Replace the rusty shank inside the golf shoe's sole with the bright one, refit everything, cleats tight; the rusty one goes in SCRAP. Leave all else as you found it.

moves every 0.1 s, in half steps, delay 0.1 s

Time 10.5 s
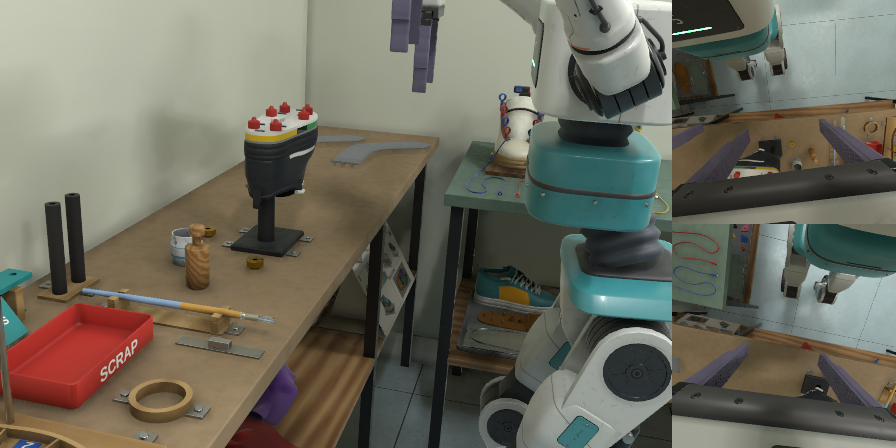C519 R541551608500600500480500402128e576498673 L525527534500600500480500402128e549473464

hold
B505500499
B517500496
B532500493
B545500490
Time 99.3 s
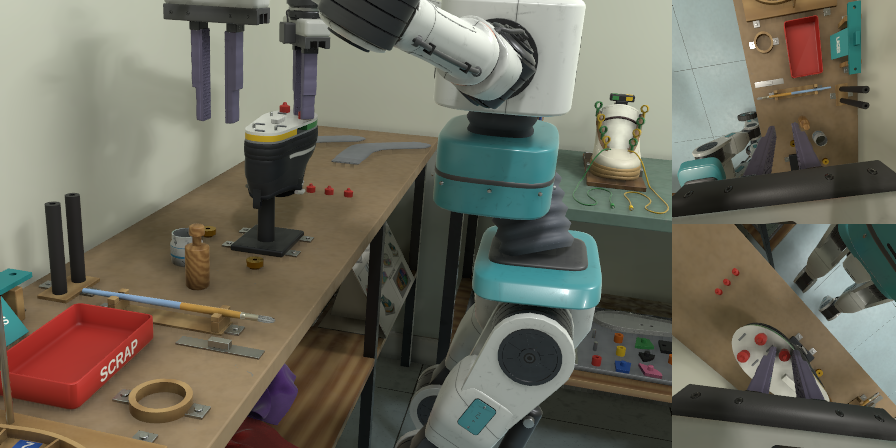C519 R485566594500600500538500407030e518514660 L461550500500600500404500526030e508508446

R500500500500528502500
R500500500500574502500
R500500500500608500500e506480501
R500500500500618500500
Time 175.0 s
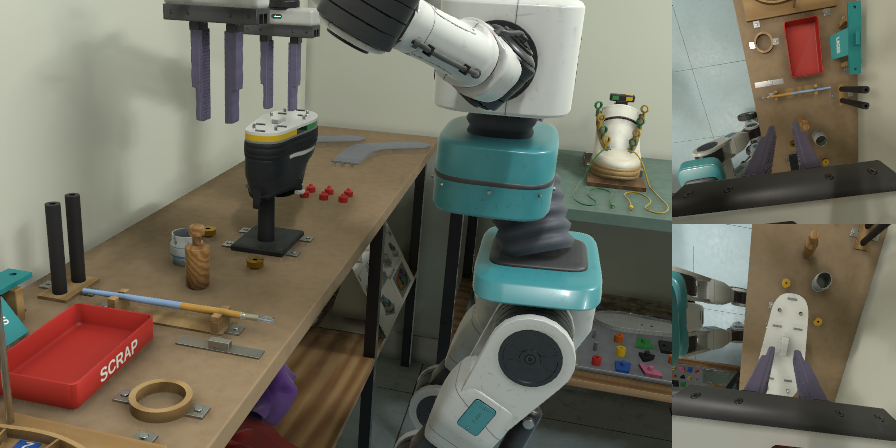C519 R475561586500600501403500525035e516503648 L461550500500600500404500526030e508508446

R500522498
R500538498500502500466
R500528500
hold
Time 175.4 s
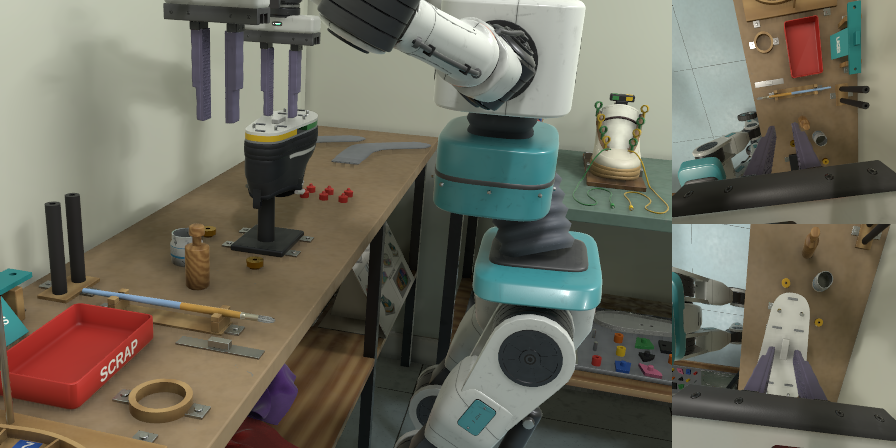C519 R475565586500600500403500526035e515505649 L461550500500600500404500526030e508508446

hold
R500500500
hold
hold
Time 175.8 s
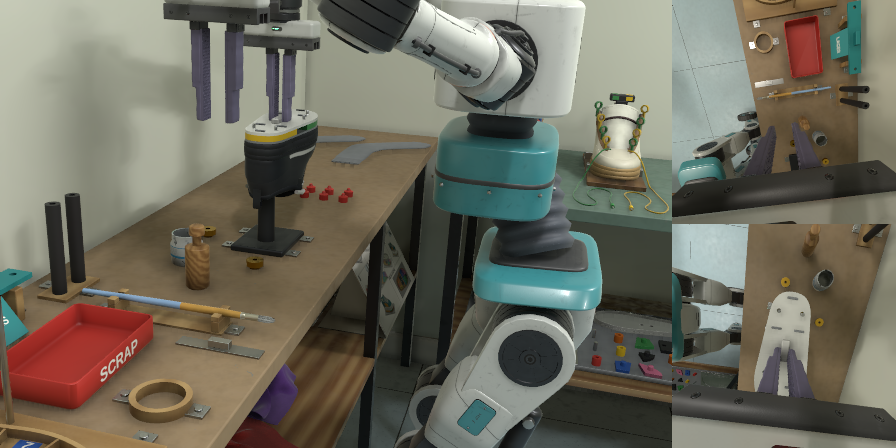C519 R475566586500600500404500526013e515505649 L461550500500600500404500526030e508508446

hold
R500480500
R499460504
R496460526
R492472555
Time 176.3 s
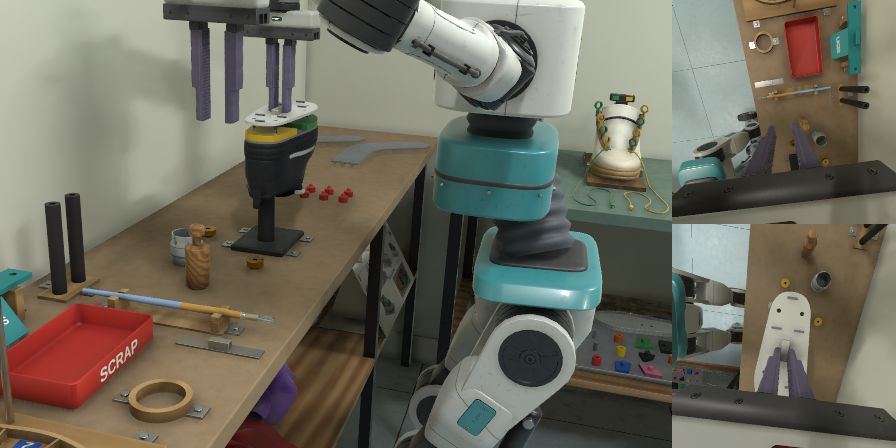C519 R475561587500600500403500526013e516503649 L461550499500600500404500526030e508508446

R487484587
R484490612
R483496625
R482498627
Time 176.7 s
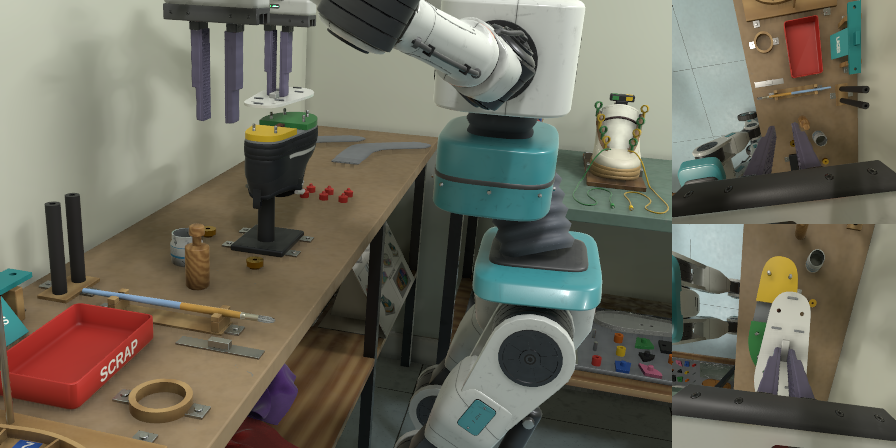C519 R472558607500600500404500526013e521503660 L461550500500600500404500526030e508508446

R481500625
R481500625
R481508625e536510543
R481520623e533514538
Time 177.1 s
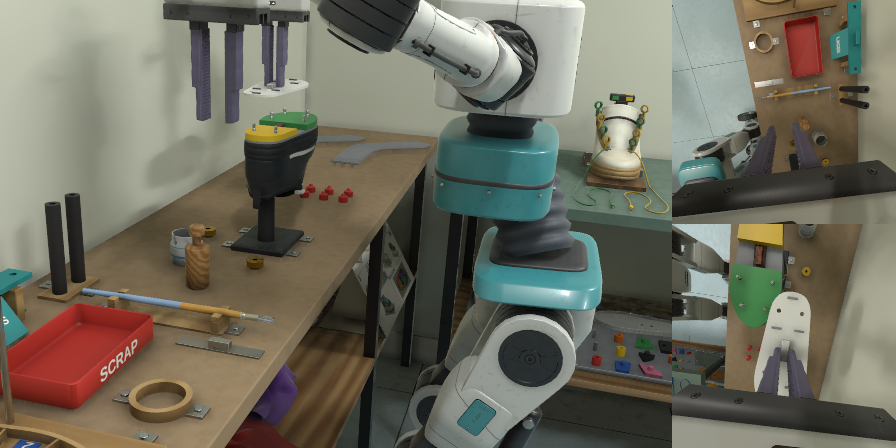C519 R468558635500600500403500526013e529507673 L461550500500600500404500526030e508508446

R482542613e526524533
R486566600
R489592578
R492610555500498502500
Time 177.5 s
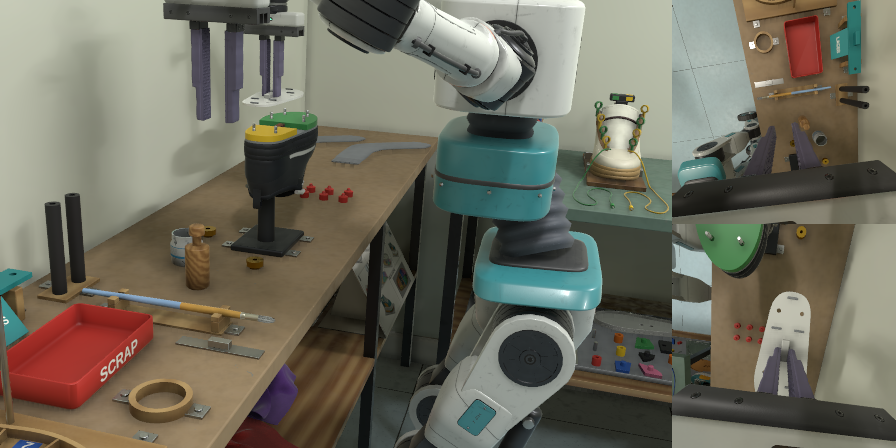C519 R464569658500600500404500526013e535512680 L461550500500600500404500526030e508508446

R494620530
R497624513
R498626502
R500620500
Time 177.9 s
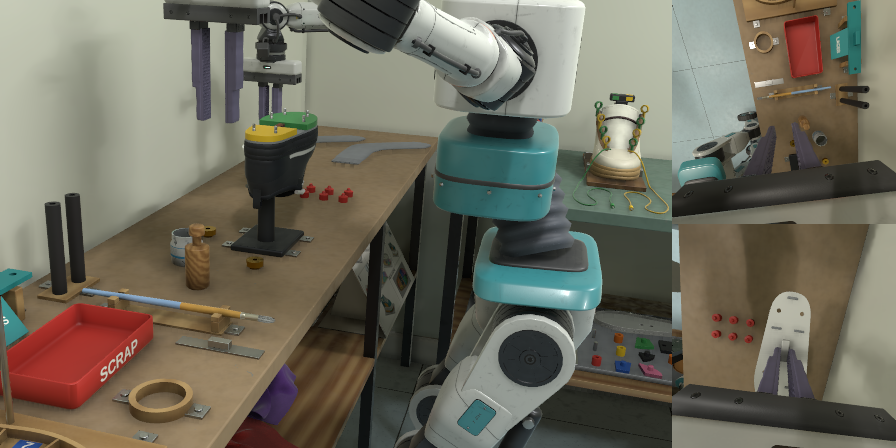C519 R464596664500600500403500525013e536524684 L461550500500600500404500526030e508508446

R500600500
R500578500
R500554498e495516495
R500534500
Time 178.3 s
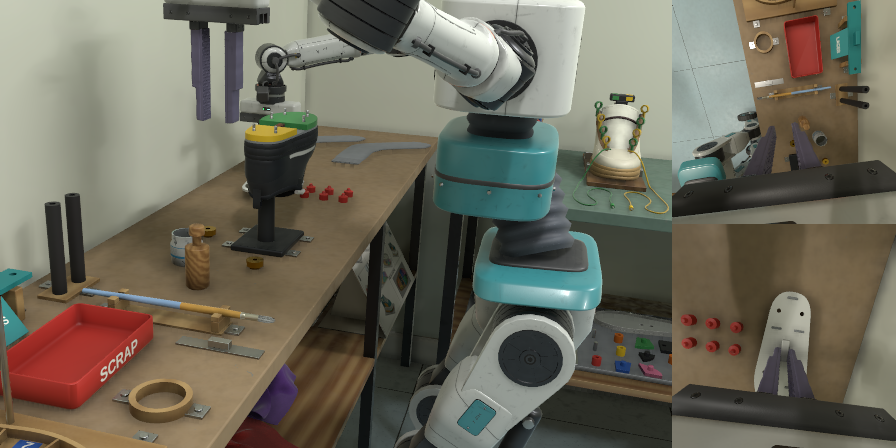C519 R464617664500600500403500525013e535534683 L461550500500600500404500526030e508508446

R500516500
hold
hold
hold
R500502500500500500521
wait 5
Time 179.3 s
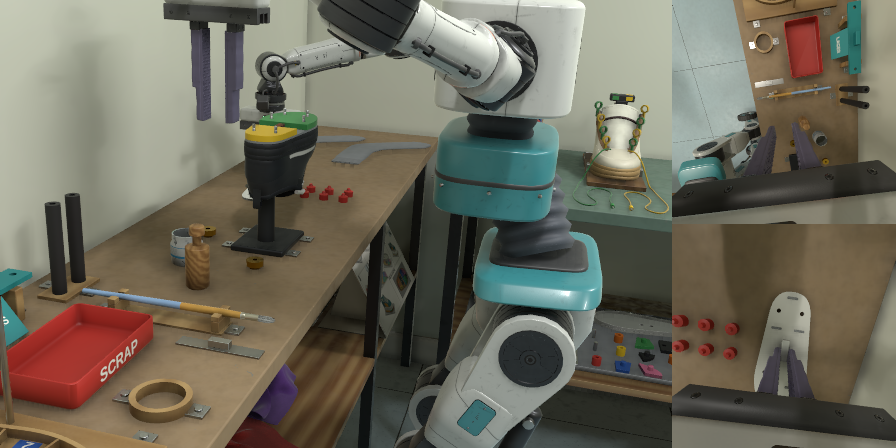C519 R464620664500600500403500525013e534535683 L461550500500600500404500526030e508508447

hold
hold
hold
hold
R500488500
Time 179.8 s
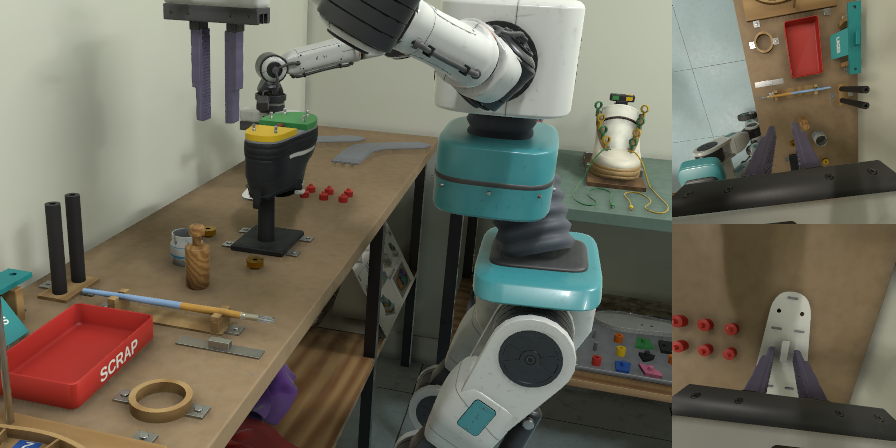C519 R464620664500600500403500525034e534535682 L461550500500600500404500526030e508508447

R500468500
R500440500500500500540
R502416498500500498540
R502394491500500498540
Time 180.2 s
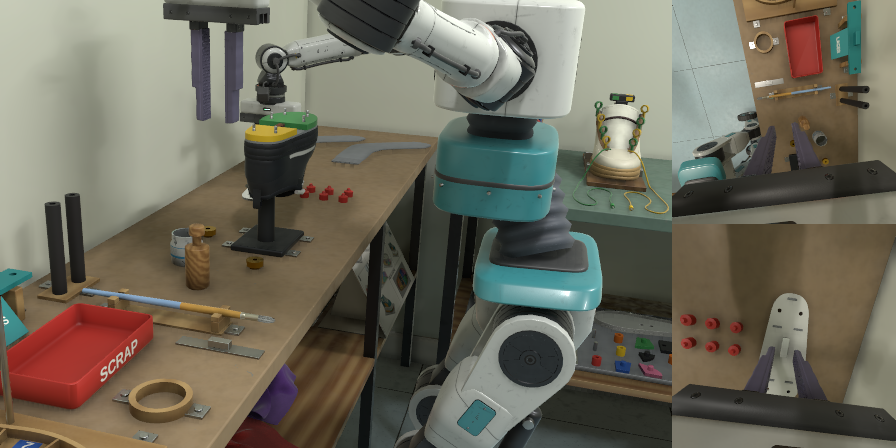C519 R464613665499600500403499525034e535532683 L461550500500600500404500526030e508508447

R503378487500500500540
R505370478500500500540
R509372467500500498540
R511380450500500498540
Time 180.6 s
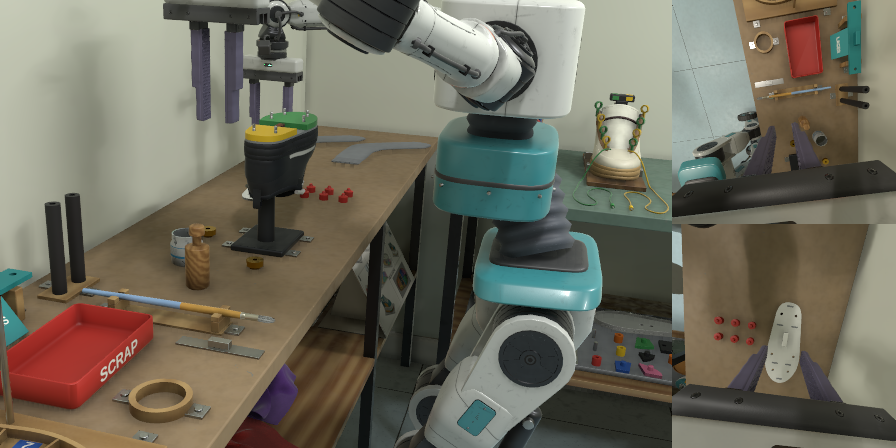C519 R464588662499600500403499525071e536522684 L461550500500600500404500526030e508508447

R515390431500500500540e489444478
R522412409500500500540
R527438391500500498540
R528466379500500498533
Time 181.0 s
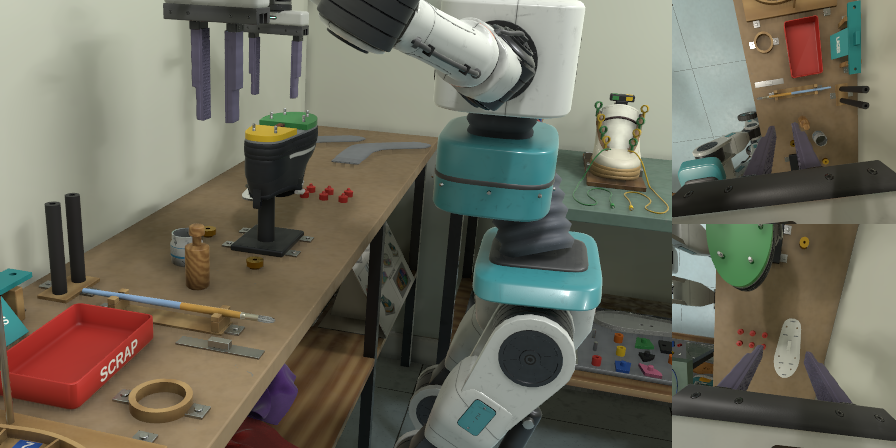C519 R468564647499600500403499525087e534510680 L461550500500600500404500526030e508508447

R529488373
R530500372
R530506372e463482447
R526512388
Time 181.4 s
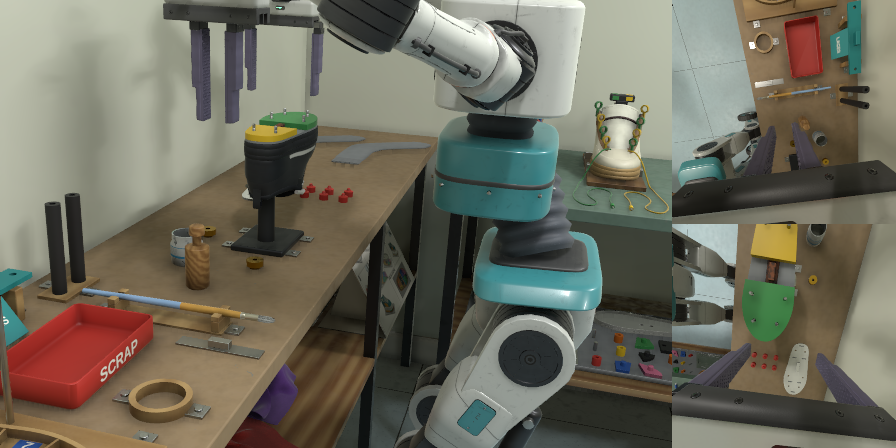C519 R474559620500600501403500525120e527506671 L461550500500600500404500526030e508508447

R520518417
R512516452
R506508480
hold
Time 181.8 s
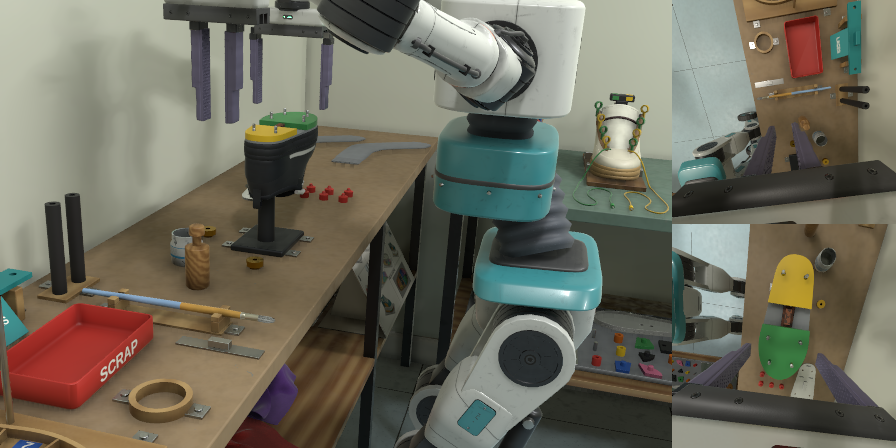C519 R479562601500600501403500525120e522504662 L461550499500600500404500526030e508508447

hold
R498500502500500500500
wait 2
R498500500
hold
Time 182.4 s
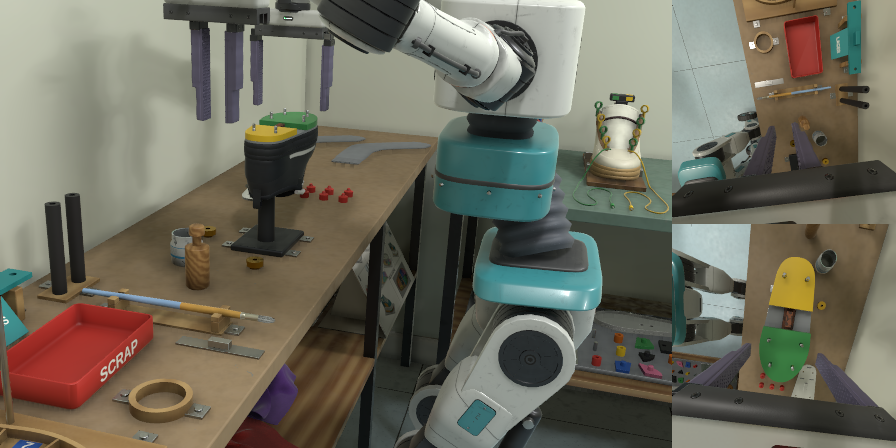C519 R479563601500600500403500525120e521504662 L461550500500600500404500526030e508508446

hold
hold
R500516500
R500530500
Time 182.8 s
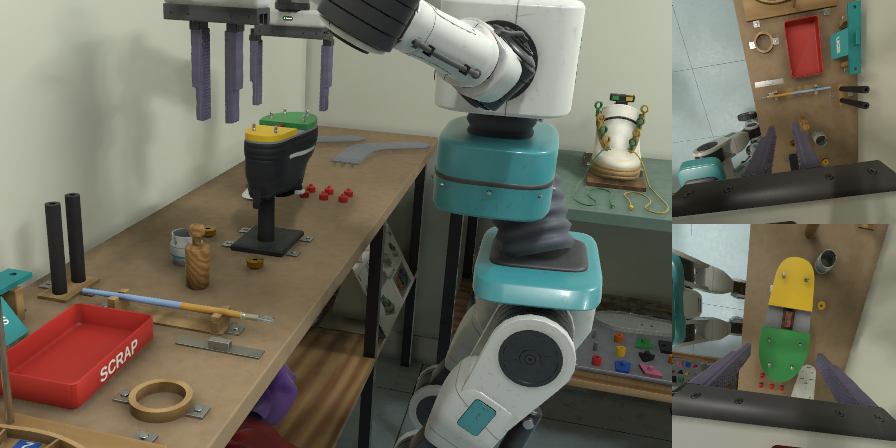C519 R479563601500600500403500525120e521504661 L461550500500600500404500526030e508508446

R500534500
R500530500500502500474
R500518500
hold
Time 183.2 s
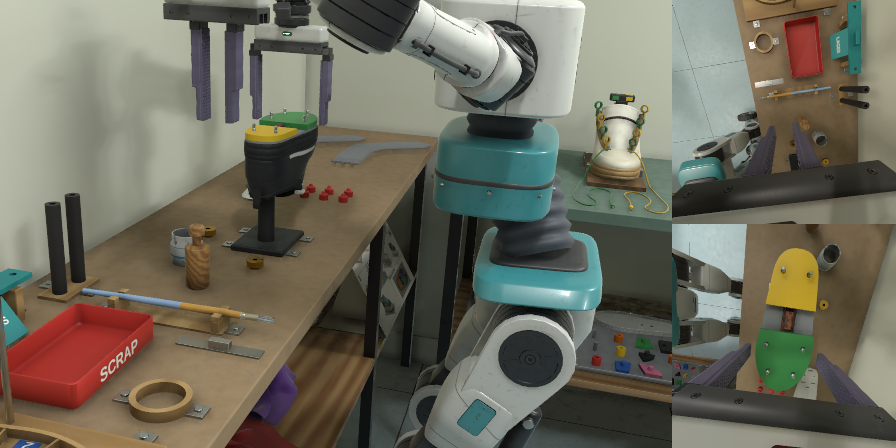C519 R479570601500600500403500526120e521507662 L461550500500600500404500526030e508508446

hold
hold
hold
R500500500500500500493
hold
R500500500500500500504
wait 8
R502500498
hold
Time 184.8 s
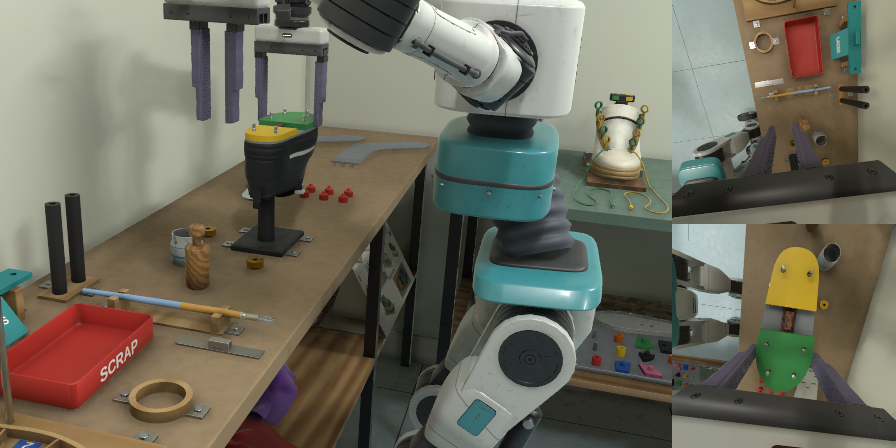C519 R479570601500600500404500526099e521508662 L461550500500600500404500526030e508508446

hold
hold
R500468500
R501440504
R508448525
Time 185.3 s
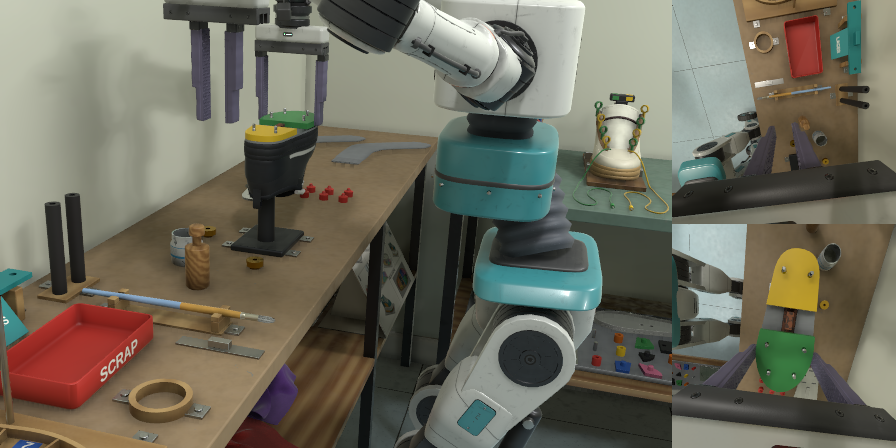C519 R479568600500600500404500526099e521507662 L461550500500600500404500526030e508508446

R518472553
R528486586
R537492610
R540494620e578510581
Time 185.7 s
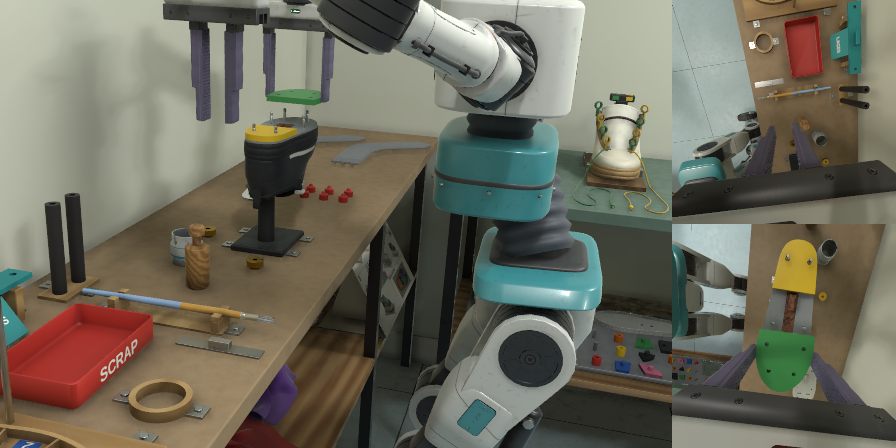C519 R482560611499600500404499526099e528505670 L461550499500600500404500526030e508508446

R540496622
R542500622
R542504622
R540514620
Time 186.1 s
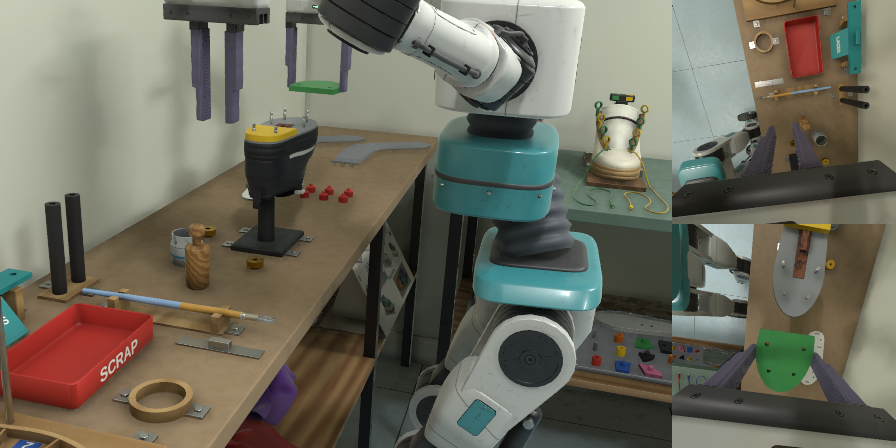C519 R491559638499600500404499526099e546509687 L461550500500600500404500526030e508508446

R539528616
R535550609e579536533
R533568599e576536526
R527586584500498500500e568538519
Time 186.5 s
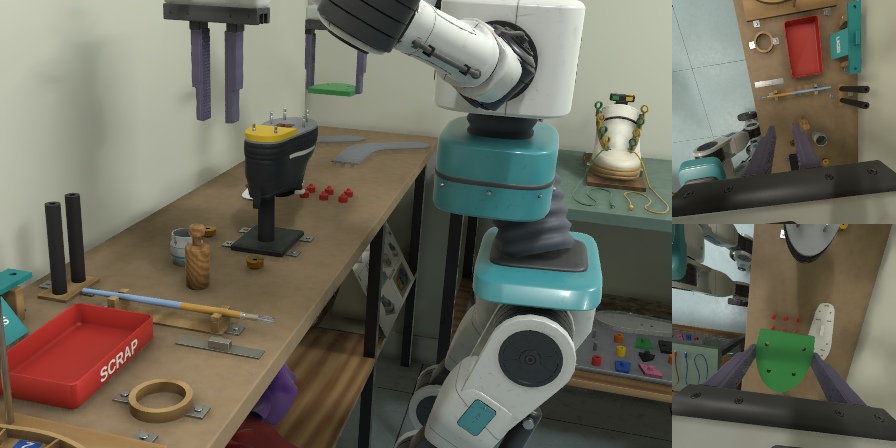C519 R500565663500600500404500526099e564517697 L461550500500600500404500526030e508508446

R524602568
R518614551
R512620536
R508622525
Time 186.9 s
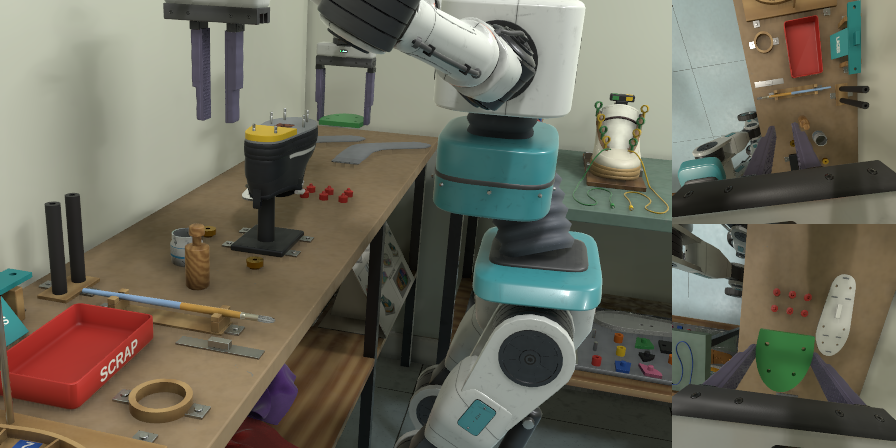C519 R505587679500600499403500525099e577525700 L461550500500600500404500526030e508508446

R504620518
R502602510
R501578504
R500554500e492506500
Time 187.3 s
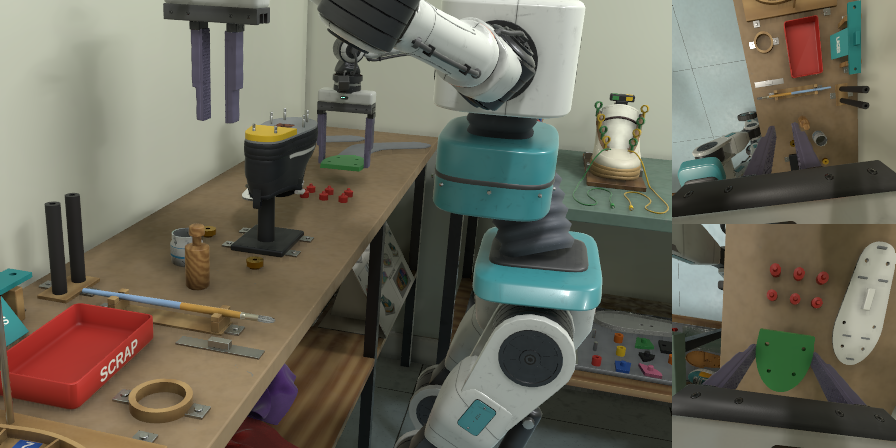C519 R506613683500600500403500525099e578531700 L461550500500600500404500526030e508508446

R500536500e492498500
R500516500e496502499
R500504500e500502500
hold
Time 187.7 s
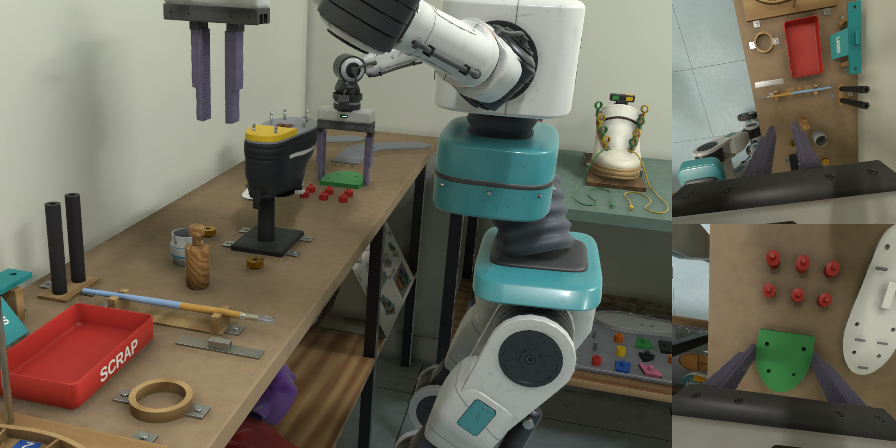C519 R506621683500600500403500525099e576532700 L461550499500600500404500526030e508508447

hold
R500500500
hold
hold
hold
R500500500500500500521
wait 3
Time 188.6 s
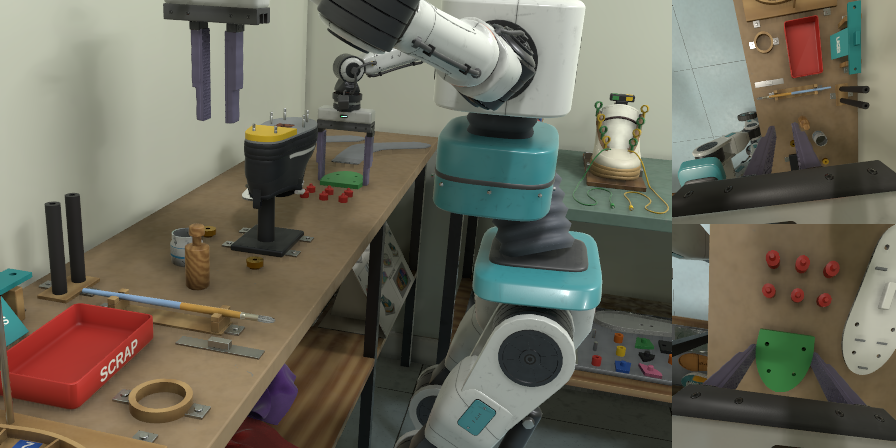C519 R506621683500600500403500525099e576532700 L461550500500600500404500526030e508508446

hold
hold
hold
R500484500
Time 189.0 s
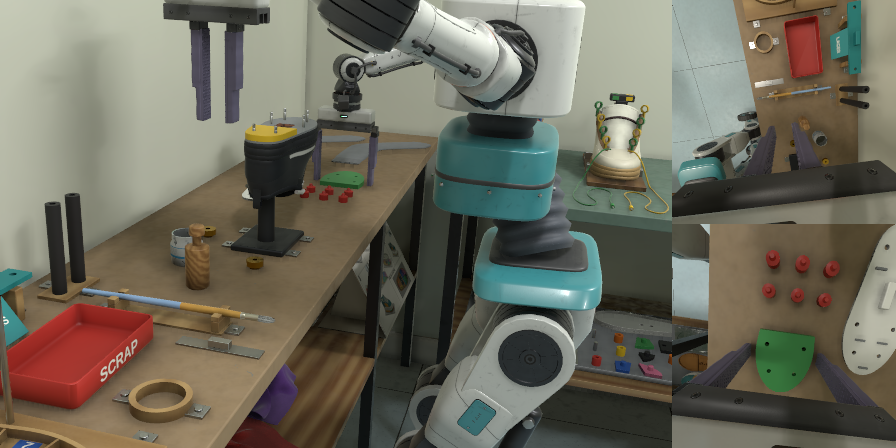C519 R506621683500600500403500525120e576532700 L461550500500600500404500526030e508508446

R500462500500500500474
R500436498
R499416496
R495398489
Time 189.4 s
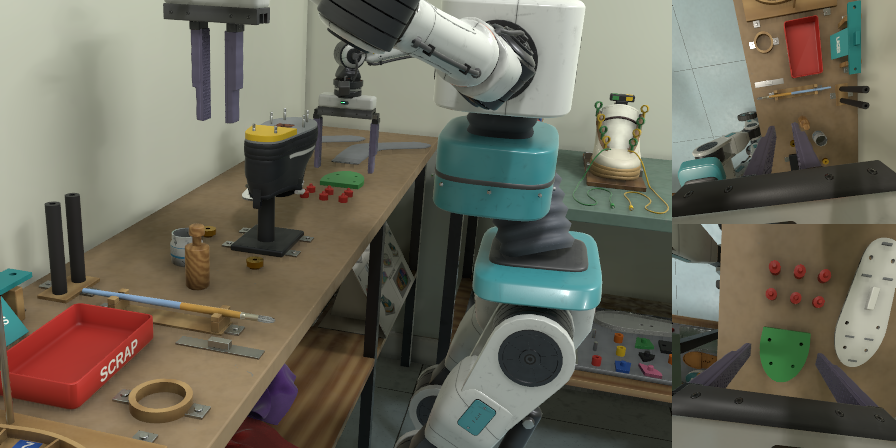C519 R506611683500600500403500525120e578530700 L461550500500600500404500526030e508508446

R493384479
R490382463
R485386452e464464494
R480396437
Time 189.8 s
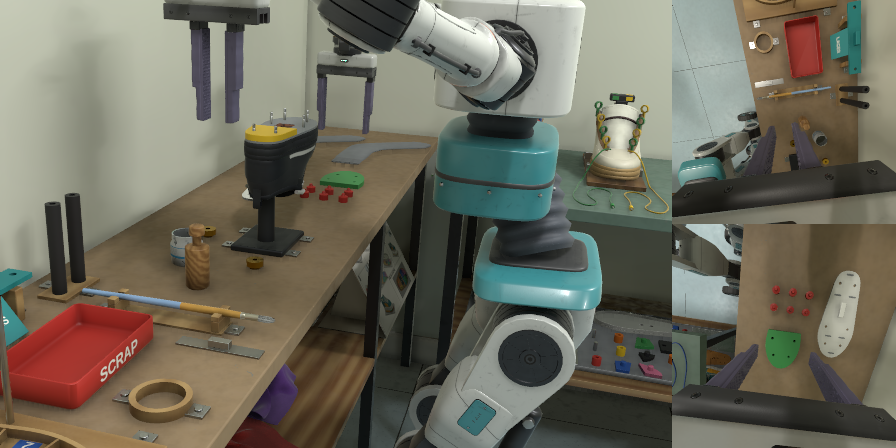C519 R504586677499600500403499525094e577526700 L461550500500600500404500526030e508508446

R474406422
R471422406
R468436396
R465454391e417454461
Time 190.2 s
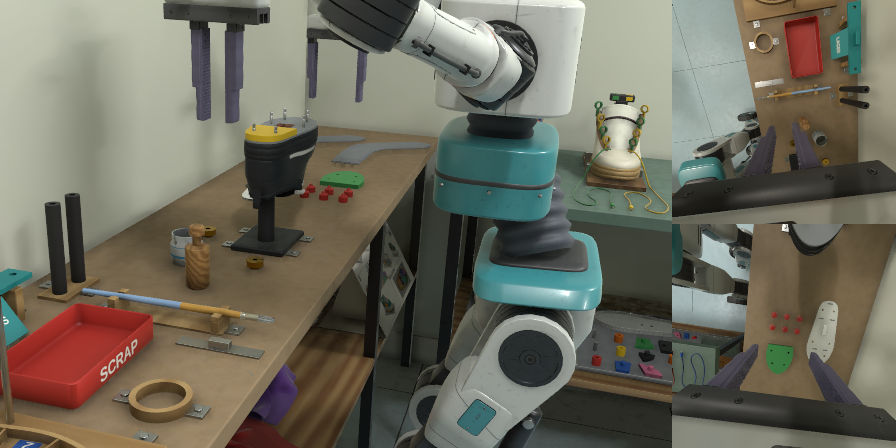C519 R499566659500600500403500525094e564517697 L461550500500600500404500526030e508508447

R464466385e413458452
R463478381e414466446
R462488379
R460494380
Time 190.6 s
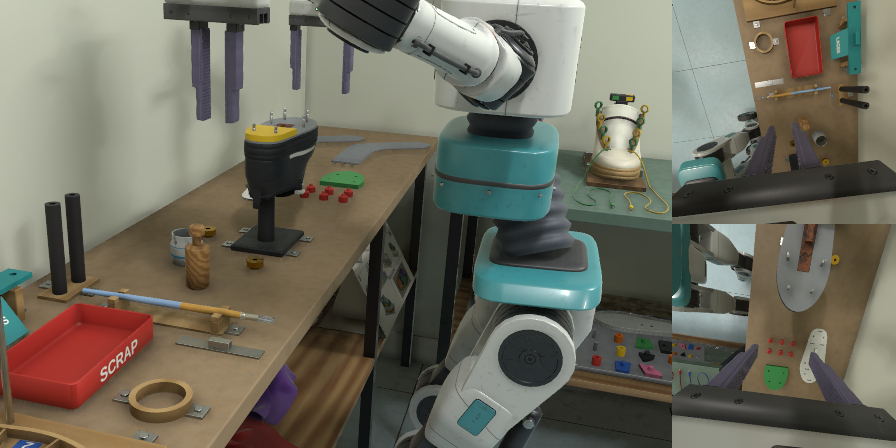C519 R491560633500600500403500525094e545508687 L461550500500600500404500526030e508508446

R462498379
R462502379
R462502379
R462504379e441484401
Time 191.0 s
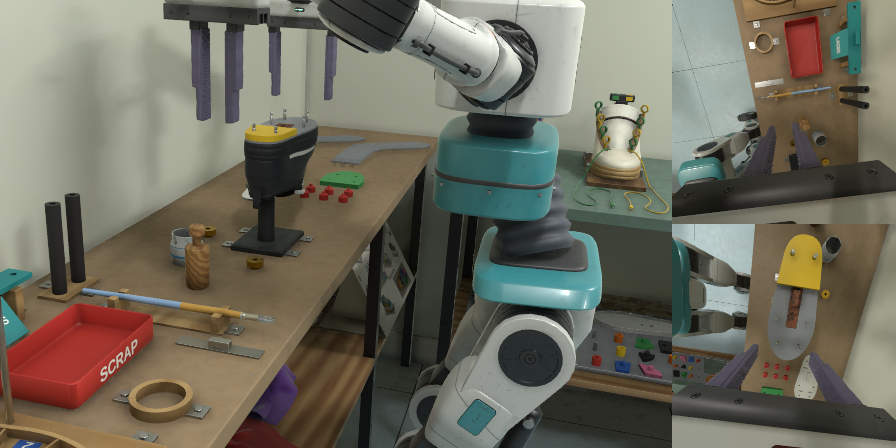C519 R482559607500600500403500526094e527504670 L461550500500600500404500526030e508508446

R460504380
R461506382500500502500
R462508386
R469512407
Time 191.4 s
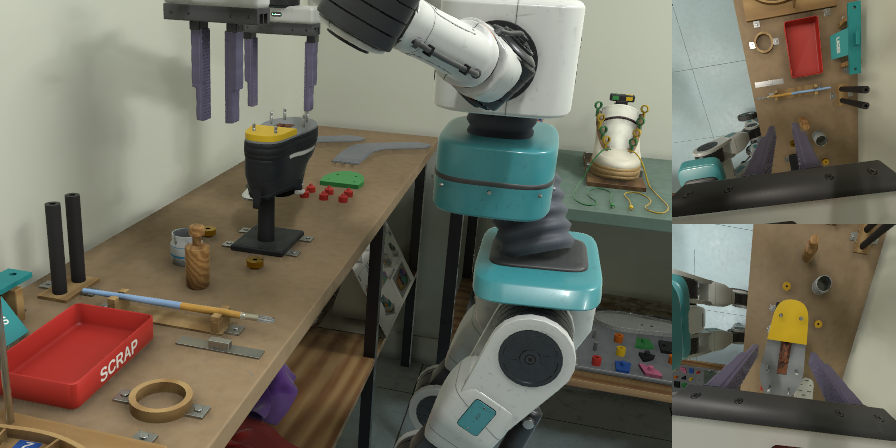C519 R474560581501600501403501526094e515502646 L461550500500600500404500526030e508508447

R477514434
R486512466
hold
R498500500
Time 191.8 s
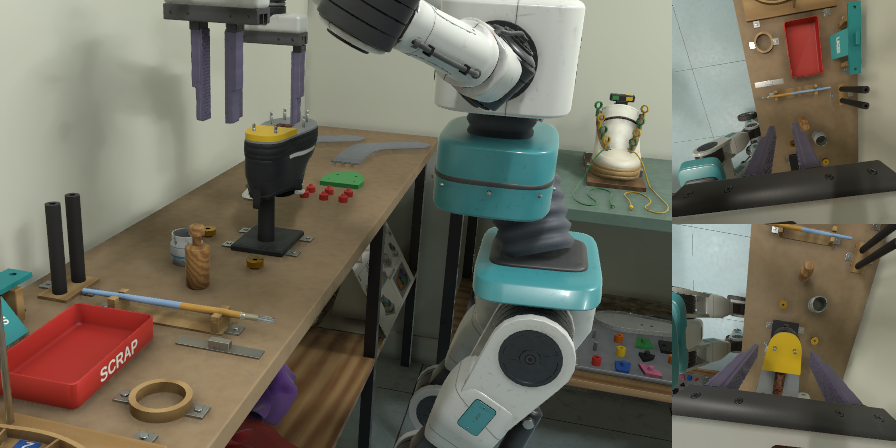C519 R470563568500600501403500525094e511504630 L461550499500600500404500526030e508508447

hold
R500500500
R500512500
R498526500
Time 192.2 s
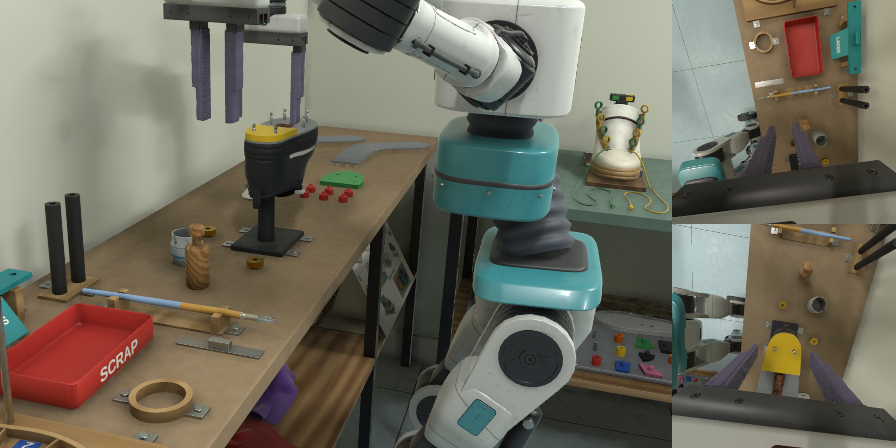C519 R470563568500600500403500525094e511504631 L461550500500600500404500526030e508508446

R498532502
R500530500500500500473
R500520500
hold
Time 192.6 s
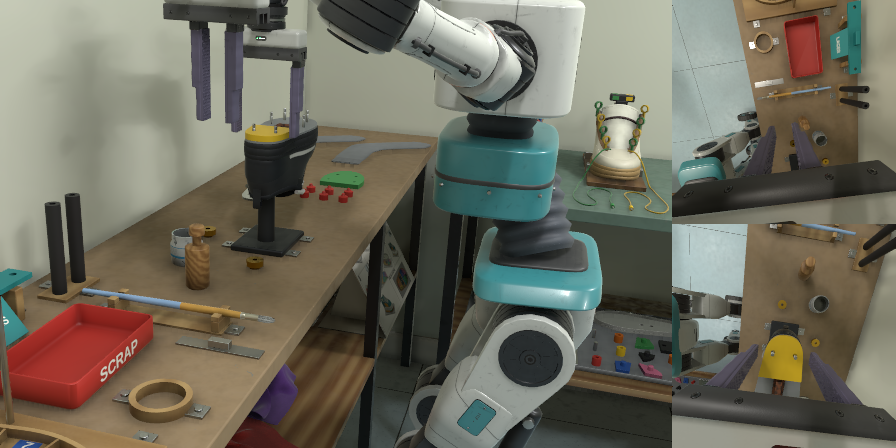C519 R470569568500600500403500526093e510507631 L461550500500600500404500526030e508508446

hold
hold
hold
R500500500500500500493
hold
R500500500500500500504
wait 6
R500468500
R501442504
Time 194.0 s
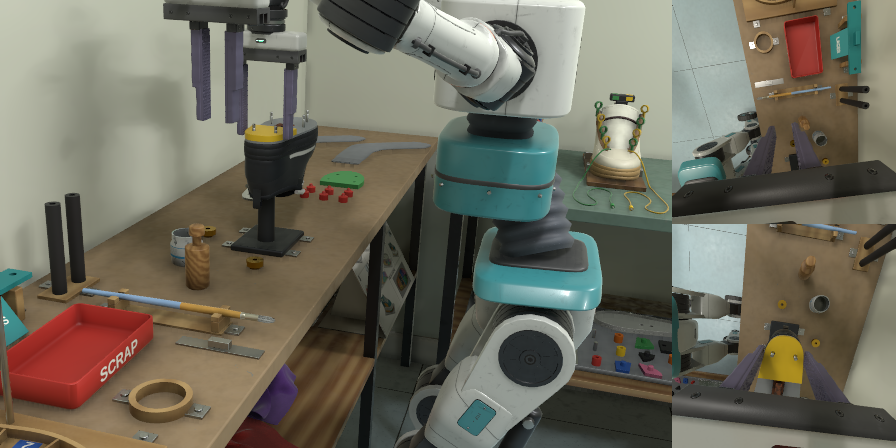C519 R470569568500600500403500525072e510507631 L461550500500600500404500526030e508508446

R508450525
R513474550
R521486581
R530490604 L501500506
